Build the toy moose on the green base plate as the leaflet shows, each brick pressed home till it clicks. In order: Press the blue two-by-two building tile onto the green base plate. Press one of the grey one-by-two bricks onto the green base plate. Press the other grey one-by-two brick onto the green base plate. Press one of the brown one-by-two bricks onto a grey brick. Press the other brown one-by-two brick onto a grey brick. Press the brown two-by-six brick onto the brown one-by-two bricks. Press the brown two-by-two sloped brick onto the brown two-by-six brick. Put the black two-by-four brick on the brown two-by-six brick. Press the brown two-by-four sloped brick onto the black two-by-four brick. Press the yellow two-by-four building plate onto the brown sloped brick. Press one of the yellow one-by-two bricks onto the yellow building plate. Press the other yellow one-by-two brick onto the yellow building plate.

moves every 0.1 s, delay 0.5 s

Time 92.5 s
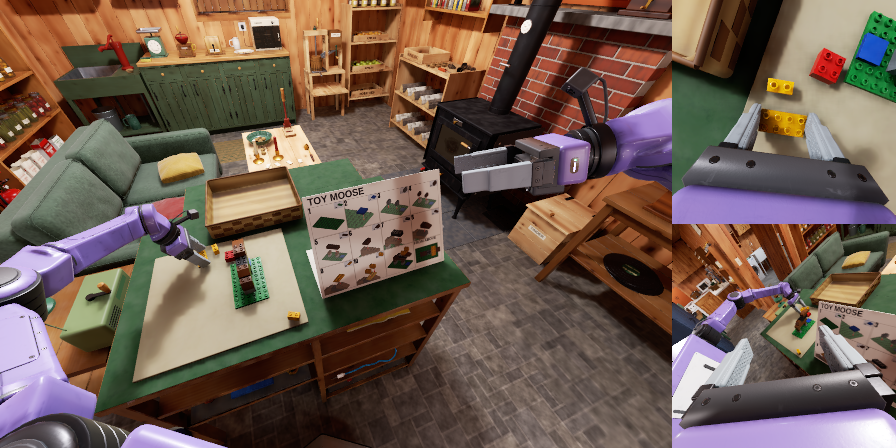C544 R550552330408533519530530591094e631558246 L395663377531593519552500415062e386579290

L526462494496472503500
L533470493495464504500
L538479491496459503500
L539485491497457503500e497500496
L539489490499457502500
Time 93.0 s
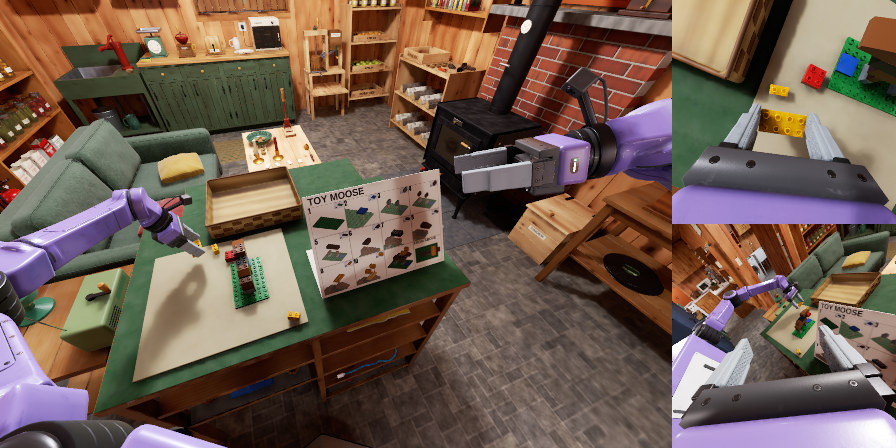C544 R550552330408533519530530591094e631558246 L397645377529594520558500418062e382573283

L538491491501457501500
L538492491503457501500
L537494491504459500500
L533497492505464500500
L527500493505470500500
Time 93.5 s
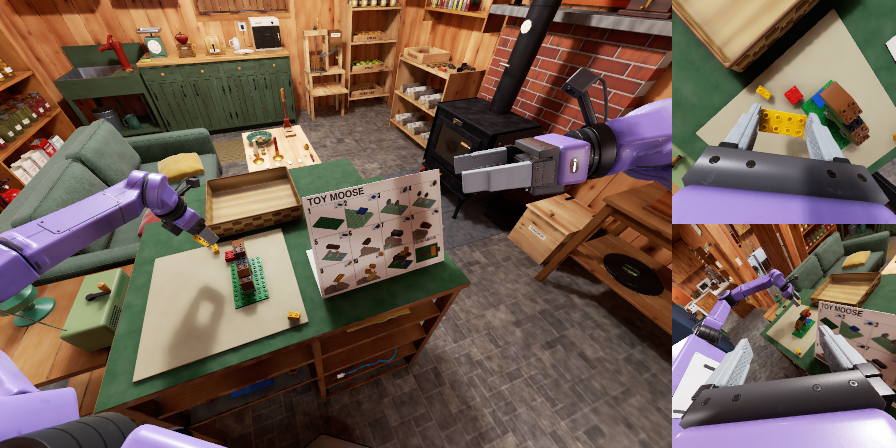C544 R550552330408533519530530591094e631558246 L410634374513596525589500455062e380571280

L520506495504477500500
L514510496503484500500
L508510498
L503505499501496499500
hold
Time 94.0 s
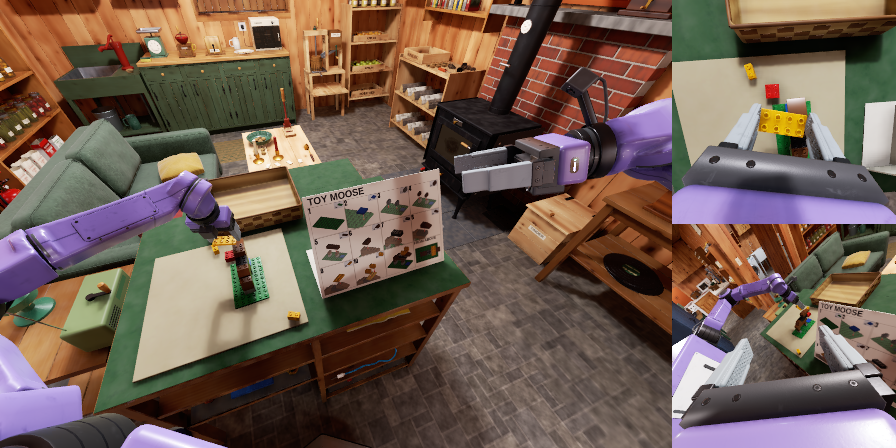C544 R550552330408533519530530591094e631558246 L426631370494595531599501514062e382570284

hold
hold
L499505500
L499509499
L500509498
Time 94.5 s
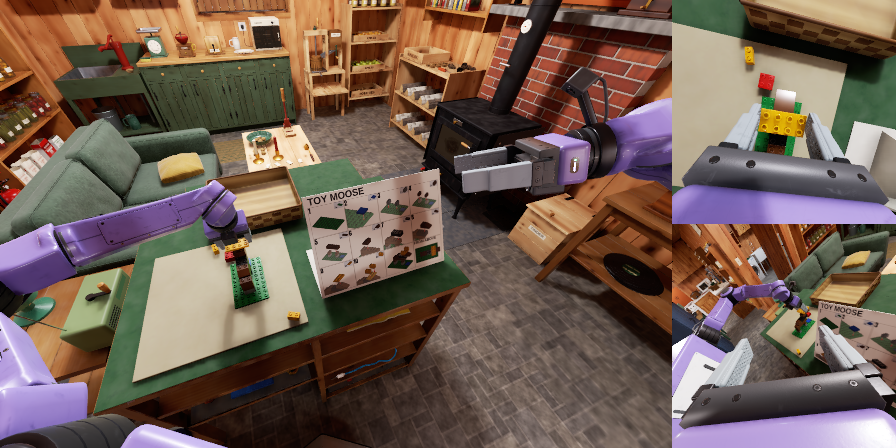C544 R550552330408533519530530591094e631558246 L432634368486593533593500537062e385569288

L501505498
L502502501
L501501503
L499501502
L497501501
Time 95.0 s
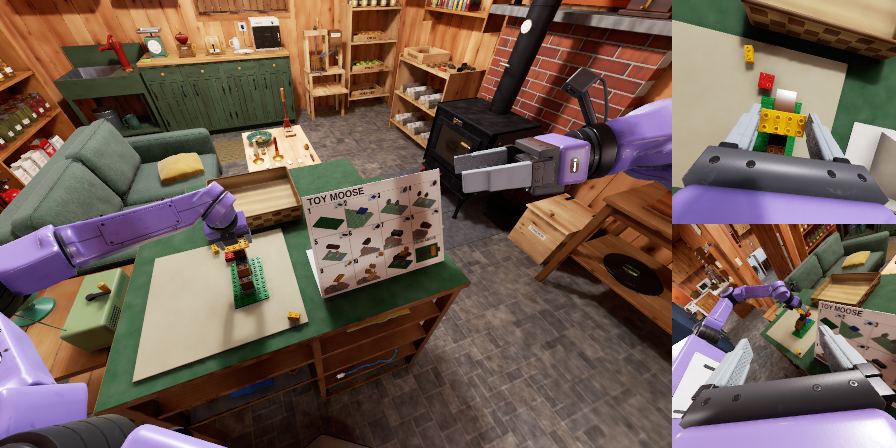C544 R550552330408533519530530591094e631558246 L431635368487593533593500537062e385570287

L499501499
L502502497
L502505498
L501509499
L500510499
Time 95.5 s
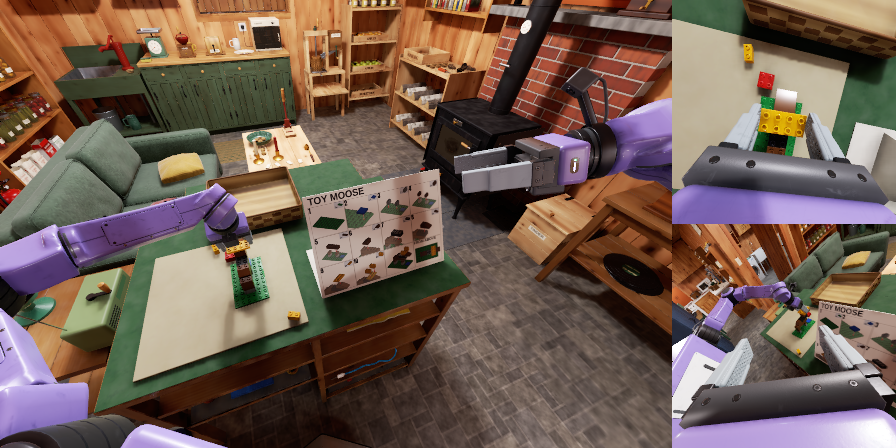C544 R550551331408533519530530591094e631558246 L432636369487593533593500537062e385570288

hold
hold
hold
L500504500
L500501500499500500515
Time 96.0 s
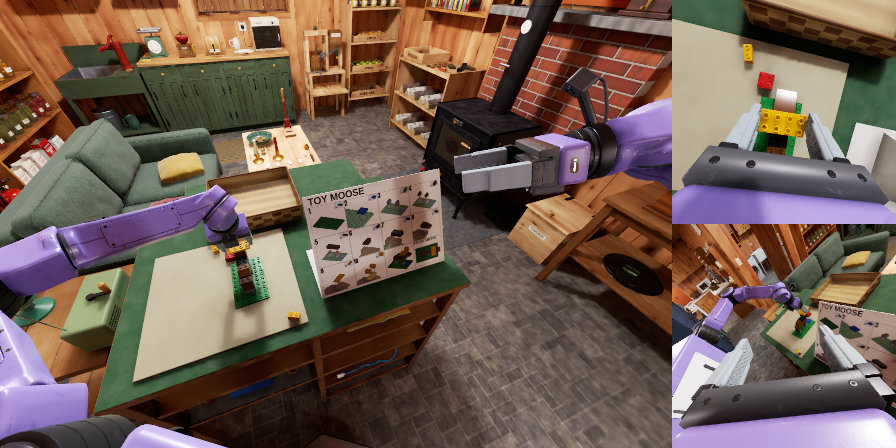C544 R550551331408533519530530591094e631558246 L432637369487593534593500537062e385570288

hold
L500500500
hold
L500496500
L500488500
L499479501500500500497
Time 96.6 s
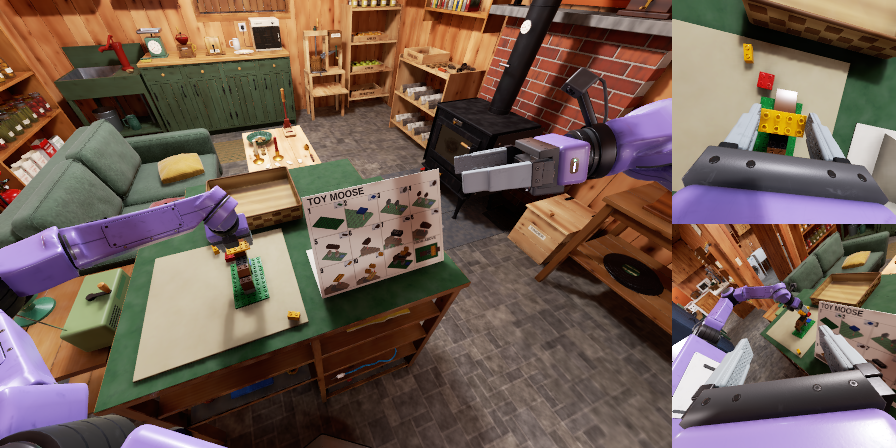C544 R550552331408533519530530591094e631558246 L431637369486593534593500537064e385570288

L492472505500499500500
L483474509500497500483
L470489516500494500500
L460508522500493500489
L454524526500492501500
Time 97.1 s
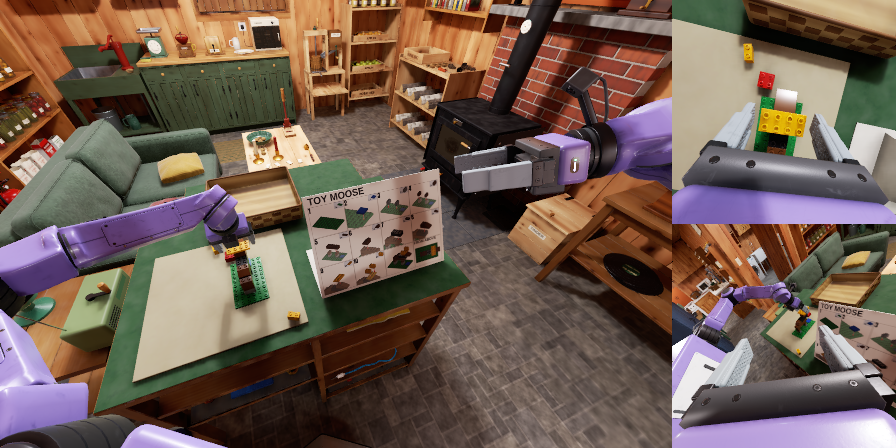C544 R550551330408533519530530591094e631558246 L431636369487593533593500537077e385570288

L454531526500492501486
L457534525501492501500
L460536522501493500500
L467537518501494500500
L475537513501495500500
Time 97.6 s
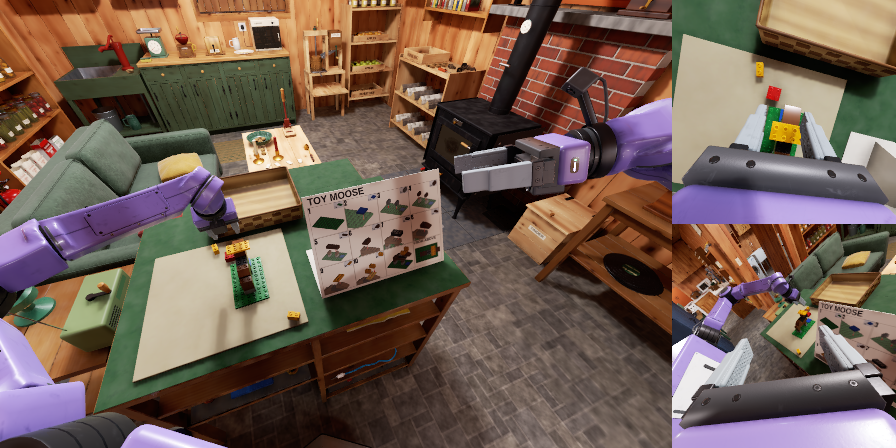C544 R550551331408533519530530591094e631558246 L423629373485593533591500542048e384568287

L486535508
Re500500500 L493530504e505512506
L498520501
hold
hold
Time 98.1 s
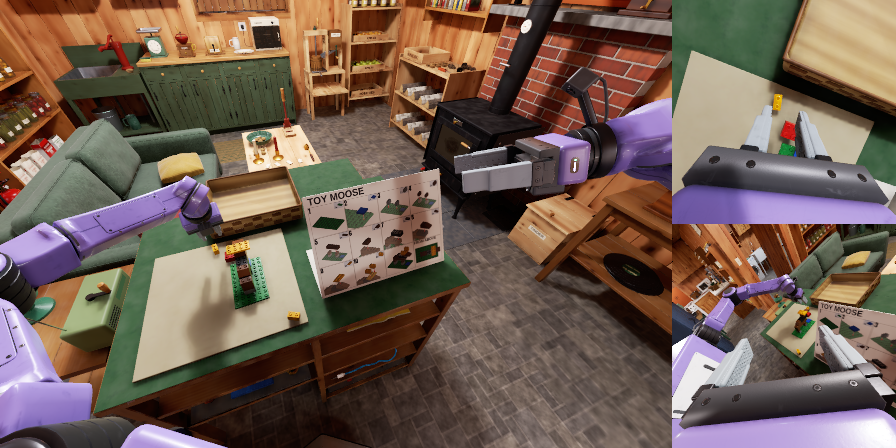C544 R550552330408533519530530591094e631558246 L405643384481593531585500552034e387571290

hold
hold
L501507500
L501513500
L501518500
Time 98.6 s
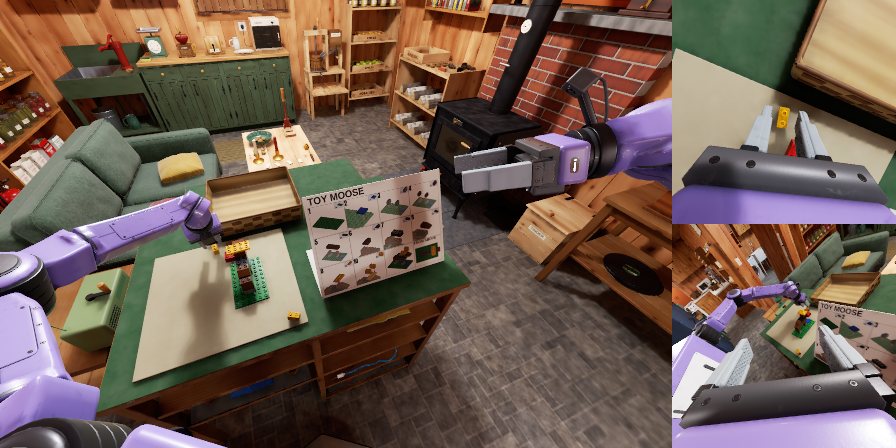C544 R550552330408533519530530591094e631558246 L401655386480593531584500554034e389575293

L501517500
L501513500
hold
L500502500
hold
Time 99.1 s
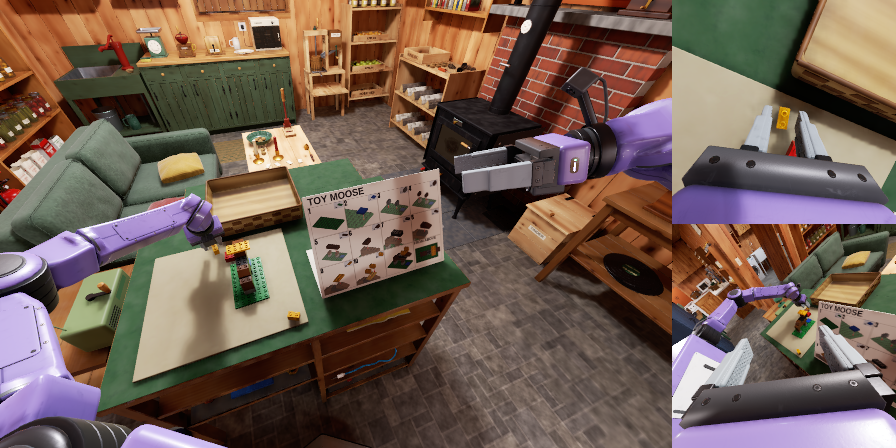C544 R550552330408533519530530591094e631558246 L401657386480593531584500554034e389576293

L500500499500499500466
hold
L500500500
hold
hold
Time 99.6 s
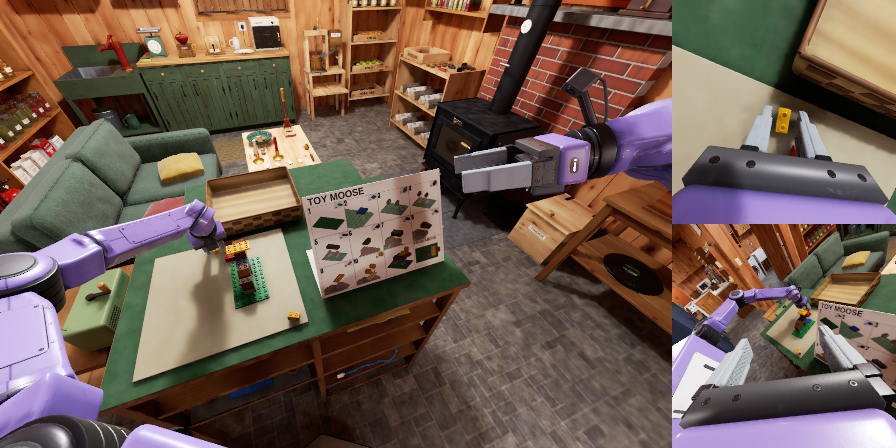C544 R550552330408533519530530591094e631558246 L401661386480593531584500554034e390577295

hold
L500489500
L501477499
L506464495500502500500
L512458489500503500500
L521455483500505500500
L527454478499506500500
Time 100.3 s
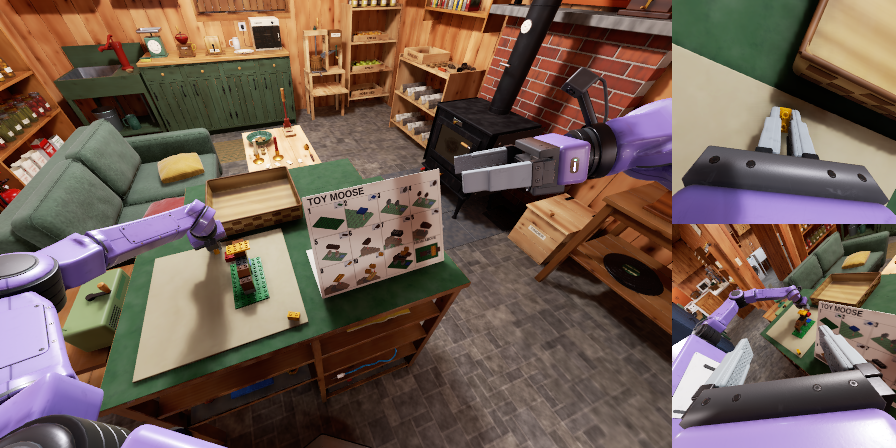C544 R550552330408533519530530591094e631558246 L401662386480593531584500555014e390577295

L532455474499507500500
L534456472499507500500
L535459470499508500500
L535463470499508500500
L532476473500508500500
